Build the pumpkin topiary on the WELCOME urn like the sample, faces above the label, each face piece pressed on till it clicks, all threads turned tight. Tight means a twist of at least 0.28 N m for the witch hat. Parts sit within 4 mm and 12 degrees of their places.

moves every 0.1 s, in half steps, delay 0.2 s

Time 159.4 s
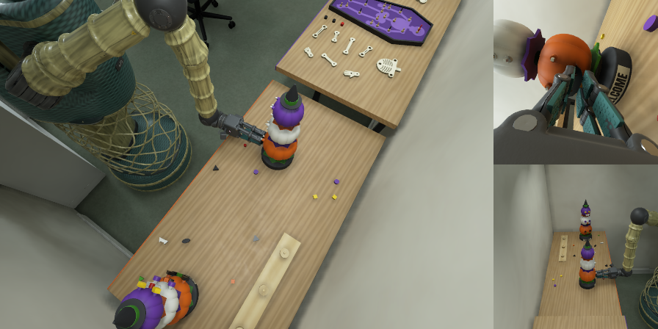C568 R512717366589499454501600499014e451597390

hold
R500500500500500500510
R500500500500500500505
hold
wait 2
R488500505
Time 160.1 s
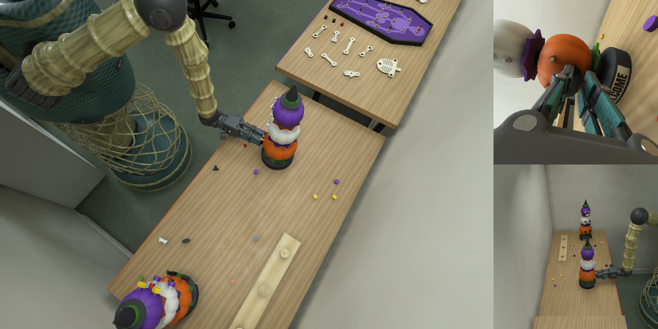C568 R512717366589499454501600499019e452597390

R474498512
R447496524503496503500
R425496529507492506500e488478505
R425492513513482515500e476454480
R440490494521472526500e460428451
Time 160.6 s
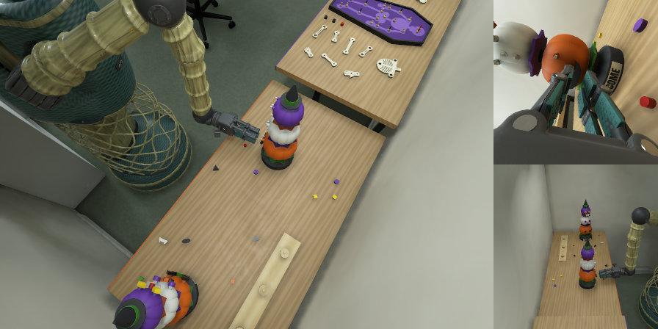C568 R504716370590501456499600501019e451596391

R457488481523466532500e448414432
R469490476520464536514e441414420
R479494476518464537500
R481496475516464537500
R481496475513466538500
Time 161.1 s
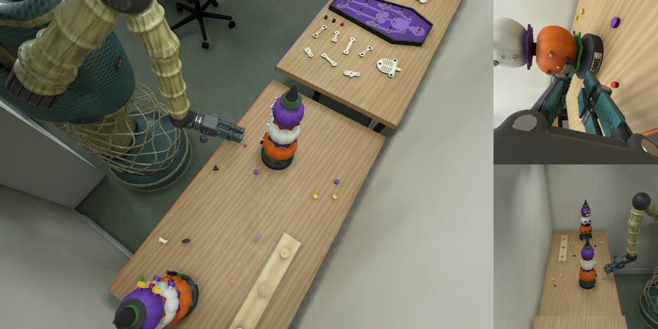C568 R491714367594531484471595514026e440578379

R481496477511466538500
R480496479509466539500
R481498477505468538500
R481498477504468536500
R480498479502470533500e419492374
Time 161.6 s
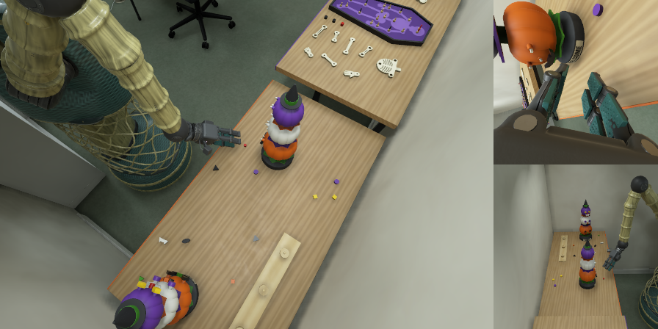C568 R487714362580558514440580511033e421561354

R482498481499476529500
R487500487499480522500
R490498489498484518500
R491500487498486516500
R492498490499488514500
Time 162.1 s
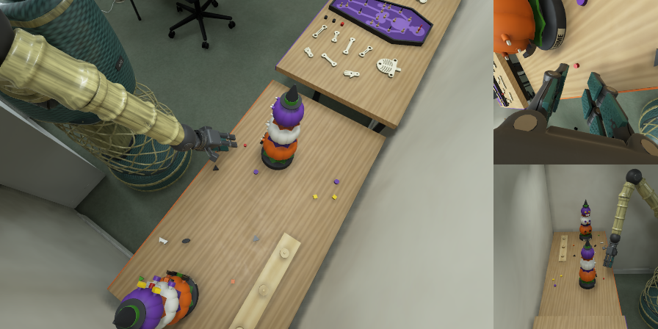C568 R482714358556577531420560495033e402560324

R492496490497490512500e435584367
R490496489497488514500e445586388
R486496490495482519500e448600393
R479496485496476526500e459596412
R473496477493472531500e481572444
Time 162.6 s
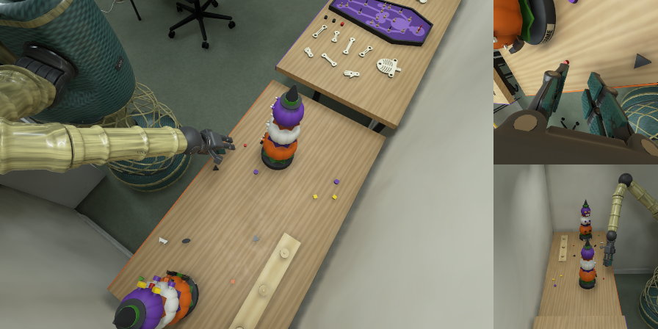C568 R479714355541584534414549484033e385579289

R466494478487468536500e502542476
R460496476485466537500e520514501
R458502471483466537500e533496516
R461524472482470531500
R469540476487478521500
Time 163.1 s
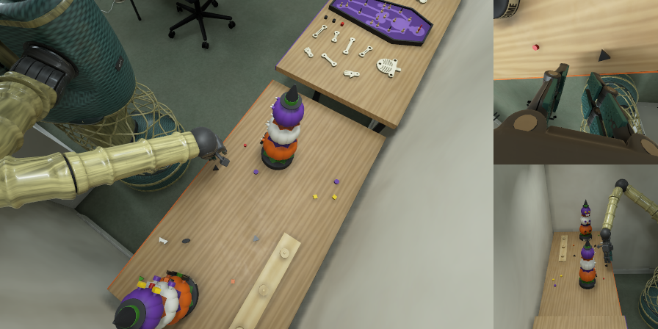C568 R470713348502595532412517455033e380595277

R480542487491486512500
R491532496494494507500
R498518500
hold
hold
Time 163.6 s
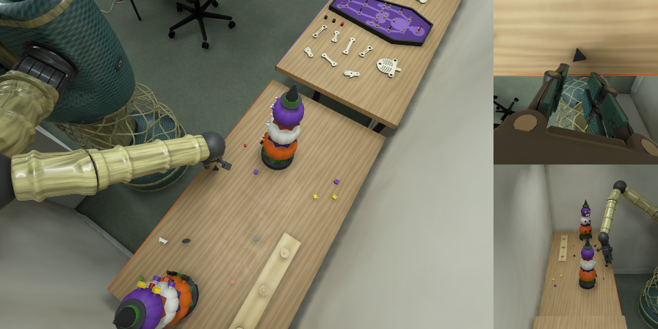C568 R464721343484596522419500442033e389595281

hold
R500510502
R500524502
R500538502
R500544502
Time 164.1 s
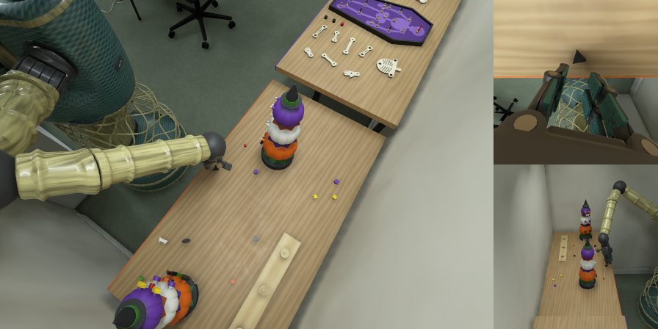C568 R464723344484596522419500442033e390595281

R500534502
R500518502
R500506500
hold
hold
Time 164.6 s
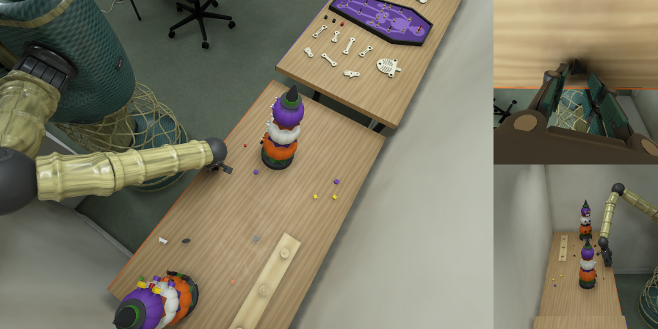C568 R464731344484596522419499442033e395599282

R500498502500500498479
hold
R500498502500500500500
R500500500
hold
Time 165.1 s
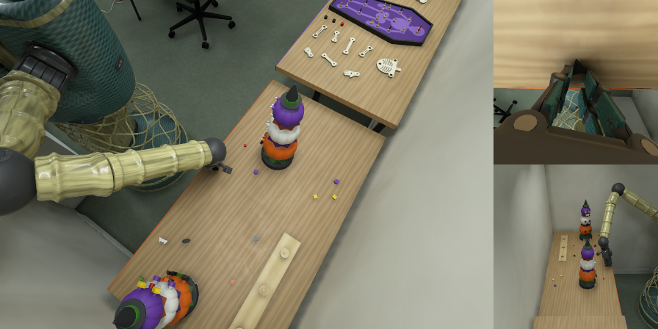C568 R464731344484596522419500442021e395599282

hold
hold
R500486502
R501468502e484490496
R508436510496500493500e472466506
R516410520490500483500e466438521
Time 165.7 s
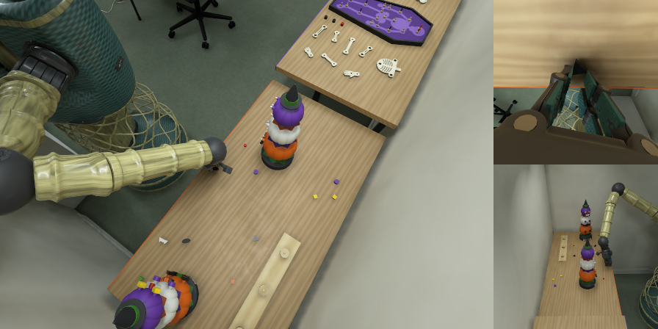C568 R464729344484596522419500442020e394598282

R528406536482502473500e476410548
R538422546475504465500e498392578
R542442547471504460500e514386606
R543454543471504460500e518398611
R536466539474504463500e524412615
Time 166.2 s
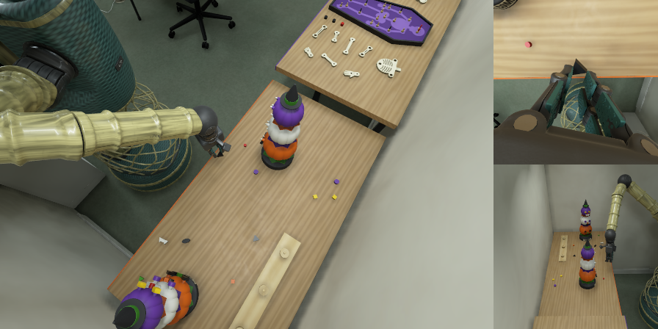C568 R470710350503599510419508442020e389580291

R533474535477504468500e526420623
R532480528478504470500e528434624
R529482525480504473500
R529482525482504473500
R531486526480504471500
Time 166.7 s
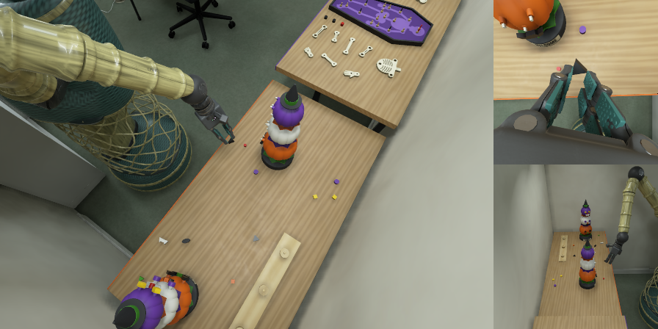C568 R481701361537592484422521442020e396557323

R536488529477504466500
R540488532475502459500e556518542
R542490533474502455500e568532541
R540494532477502451500
R534500531477500451500
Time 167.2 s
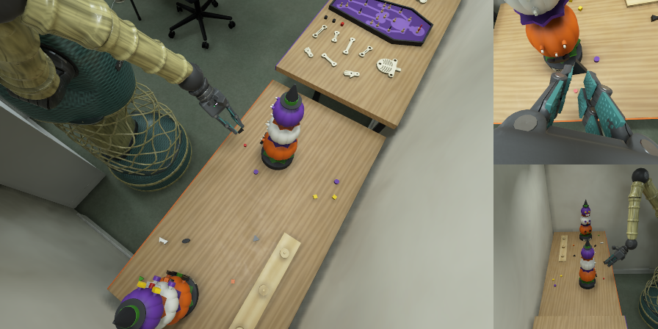C568 R489697367559574467427531439020e406554341

R528504529477500451500
R523508526477500449500e595568583
R519512525475500449500e596580587
R515518522475500449500
R516522518476502453500
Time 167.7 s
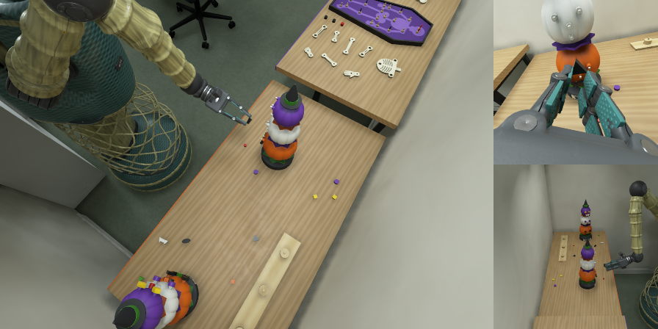C568 R498697375583534456444546431020e428567359

R531522507479504460500e567586613
R545522494483504469500e545568620
R544512488488504481500e524544578
R532504485
R516500485499502498500
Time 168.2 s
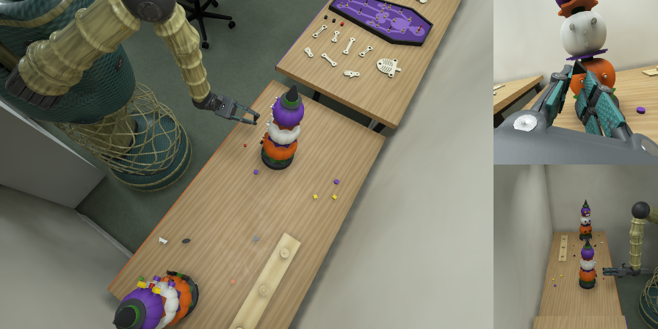C568 R507703379588489453464549421020e447589387

hold
hold
hold
hold
hold
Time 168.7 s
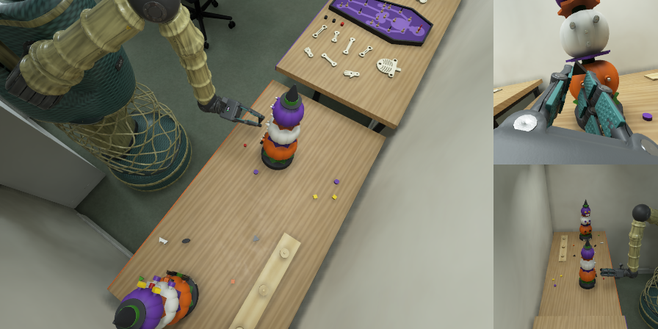C568 R510703377587486452464549421020e449592390

R500500500
R500500498
hold
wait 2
R499502498494502509500
R497504495487506520500
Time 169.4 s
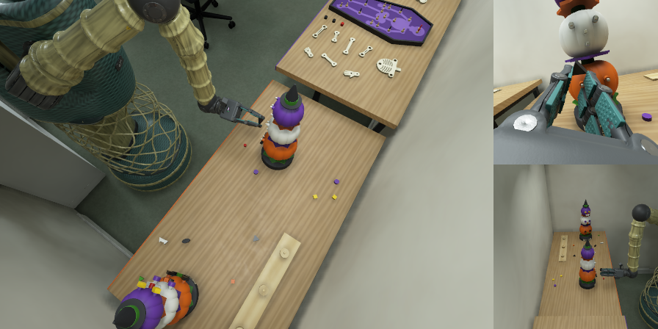C568 R510703377587486452464549421020e449592390

R496506493475508535500
R494508490466510547500e473460526
R495506488461512550500e479466493
R495506488457512549500e484472488
R497506489455508549500e489482485
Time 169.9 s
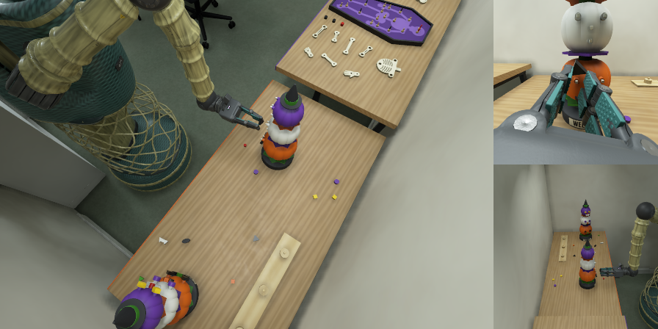C568 R510705375586498449451524416020e445586395

R496504493454506546500e490486498
R498502493452508544500e496494493
R498502491450506544500e497498505
R498502491448506543500e502502500
R499498496447504543500e507508489
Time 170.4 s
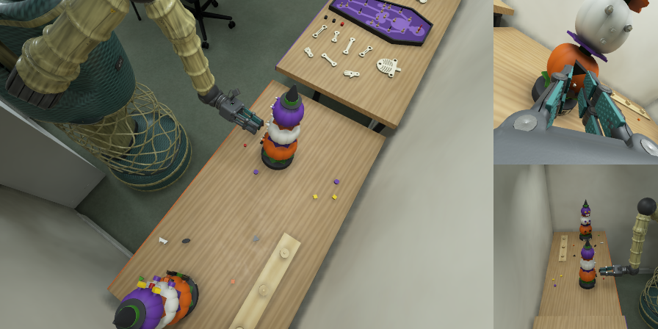C568 R508706372579511439446466423020e442582392

R501500494445504542500e511514490
R501500494445502542500e510516492
R501498496445500542500e508514510
R503496497443500542500e510516509
R502498499448500537500e511518505
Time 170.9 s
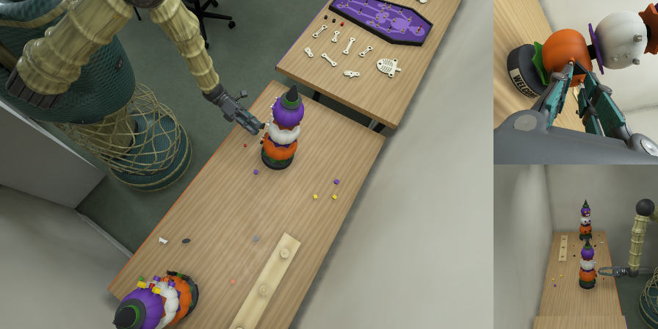C568 R509706370572509431468416455020e444584391

R502500499456498530500e510516492
R502498500468498523500e506512499
R502498500478498515500
hold
R500500502498500501500
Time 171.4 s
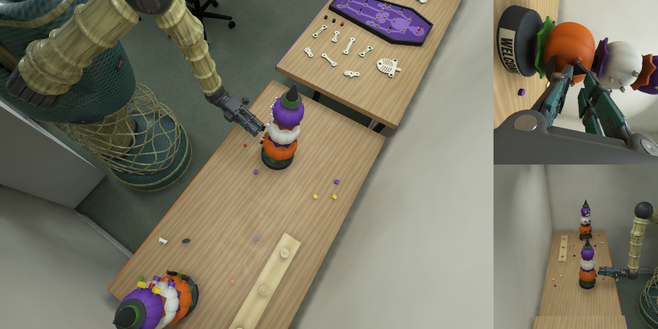C568 R509706370571501429498400496020e446588392

hold
hold
hold
R502500499
R507500498498502500500
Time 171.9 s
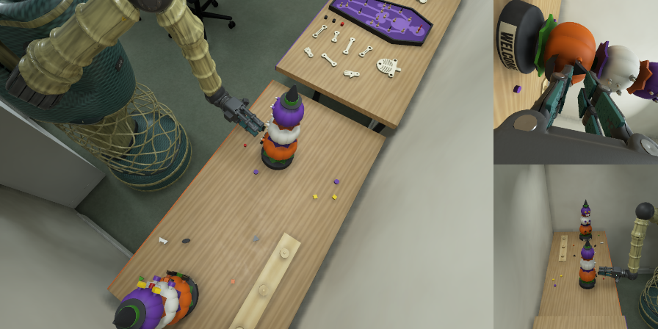C568 R509706370571500430501400501020e446588394

R509500498
R507500498e502502492
R507498496
R508498494
R509498496
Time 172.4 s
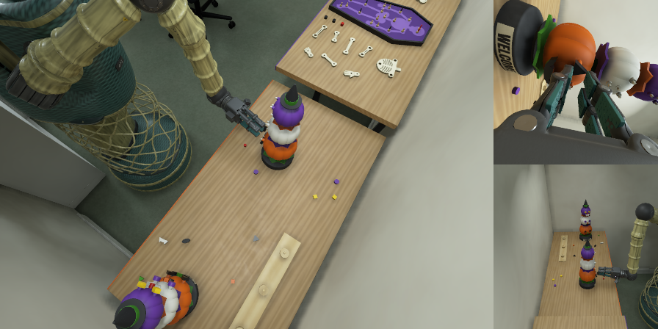C568 R511706370571499429501400502020e447589394

R507500496
R507498496
hold
R500500500500500500500
hold
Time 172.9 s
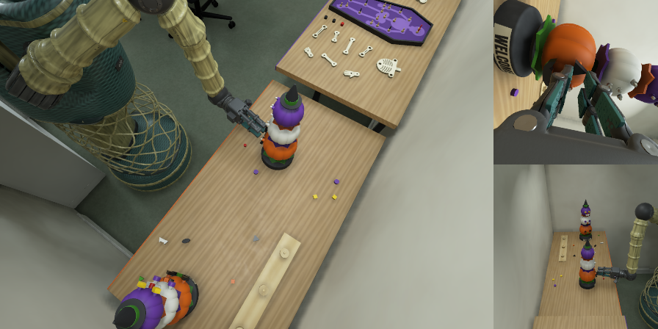C568 R512706369571500429501400502020e447589393

hold
hold
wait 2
R500500498500500500510
R500498498500500500506
hold
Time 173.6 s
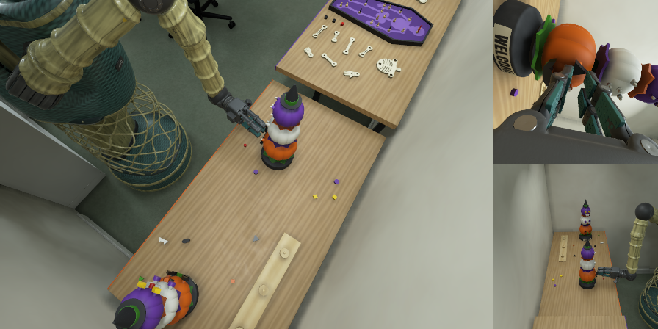C568 R512706369571500429501400502020e447589394

hold
R500500502
R490500506
R479500511
R459498517504502499500e495492503
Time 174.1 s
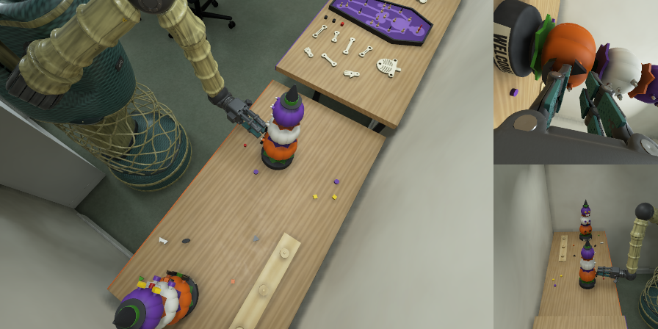C568 R512706369571500429501400502026e446589394

R440498518509502498500e491486494
R441496496522502493500e487474462
R452496462537506490500e481462415
R470494437548508489500e470452376
R483494424554506490500e457452352
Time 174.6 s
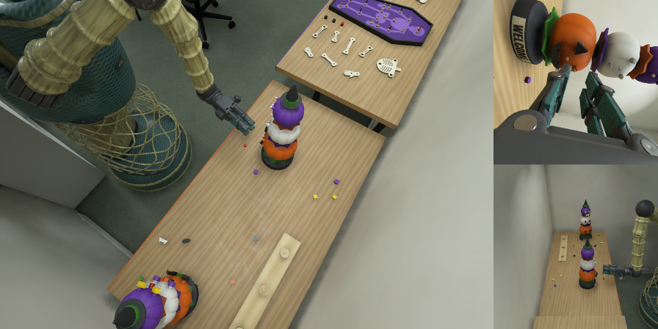C568 R499705370570506429498401490026e444585391

R494492422555506493500e441452342
R495494425556506497507e429444376
R499496426555506501500e422440407
R500492430553506502500e415452391
R501494428552508504500e408472361
